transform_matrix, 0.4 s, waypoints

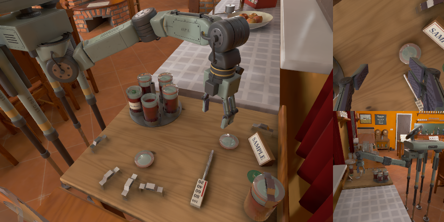R 828 -3 97, -1 0 -100, 87 -49 -1, 76. Base. Camera 888 -457 504, -34 67 -66, 91 40 -7
matrix: 0.486 0.874 -0.010 0.828 0.874 -0.486 0.001 -0.003 -0.004 -0.009 -1.000 0.097; gripper: 0.076
base: 0.000 0.000 0.000

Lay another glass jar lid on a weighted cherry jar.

matrix: 0.487 0.873 0.000 0.884 0.873 -0.487 0.001 -0.024 0.001 0.000 -1.000 0.036
